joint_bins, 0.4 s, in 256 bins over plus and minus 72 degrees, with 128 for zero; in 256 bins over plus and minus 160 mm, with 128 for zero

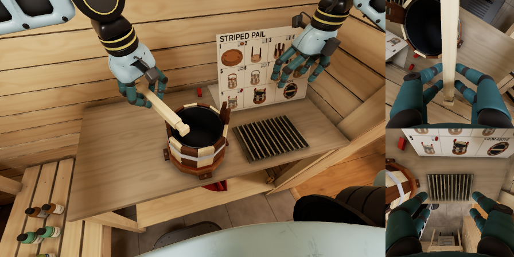R joints 108 78 -87 102 -82 109 -64, 424 -400 1071, 0 0 -100, 0 -100 0, 80, tips 19 -48 131, 19 48 131, -19 48 131, -19 -48 131. L joints 121 22 -102 96 117 -79 7, 446 6 1078, 7 -14 -99, -44 88 -15, 16, tips 18 16 130, 19 -17 131, -19 -17 131, -19 15 130. Torso joints 673. Base. Head -15 54. Camera 124 -20 1363, 56 -15 -81, -26 -96 0

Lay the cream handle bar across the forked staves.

128 128 128 128 128 128 128 182 128 128 128 128 128 128 128 128 128 128 128 128 138 106 120 120 137 131 201 3 128 128 128 128 128 128 128 128 128 128 128 128 128 128 128 128 128 128
